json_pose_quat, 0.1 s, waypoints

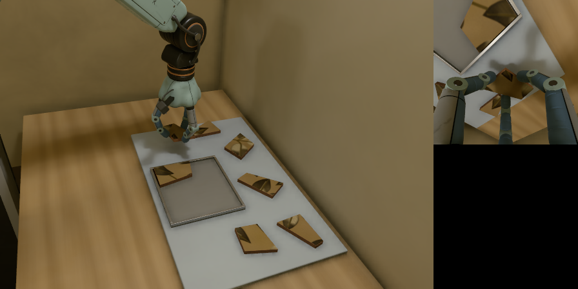R 509 148 67, -3 2 -100, -22 97 2, 42, tips 0 -26 146, 25 14 146, -28 16 147. Base. Camera 218 -543 580, 40 70 -59, 88 -46 6
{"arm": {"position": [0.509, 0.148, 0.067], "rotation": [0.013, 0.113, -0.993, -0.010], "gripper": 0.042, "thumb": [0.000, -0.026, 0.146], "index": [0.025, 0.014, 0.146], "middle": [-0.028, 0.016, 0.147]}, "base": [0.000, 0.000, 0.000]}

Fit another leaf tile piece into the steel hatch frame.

{"arm": {"position": [0.515, 0.118, 0.066], "rotation": [0.027, -0.191, -0.981, -0.008], "gripper": 0.027, "thumb": [0.000, -0.020, 0.144], "index": [0.017, 0.010, 0.143], "middle": [-0.018, 0.010, 0.143]}}
